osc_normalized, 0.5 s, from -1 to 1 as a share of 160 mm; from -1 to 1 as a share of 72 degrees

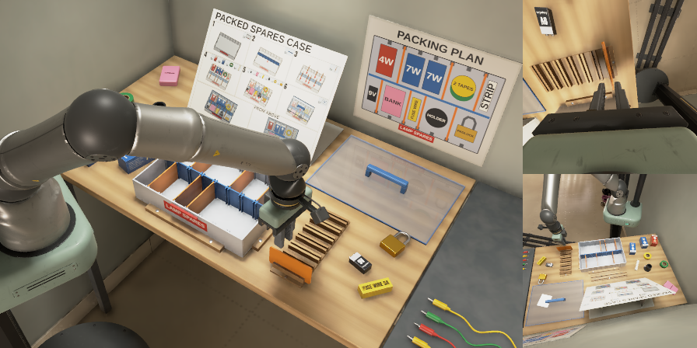R 459 -305 110, 0 1 -100, -97 -24 0, 17. Base. Camera -4 -884 1016, 41 59 -70, 83 -56 1

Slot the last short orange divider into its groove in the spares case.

[0.024, -0.106, -0.073, -0.003, 0.000, 0.082, 0.69, 0.000, 0.000, 0.000]
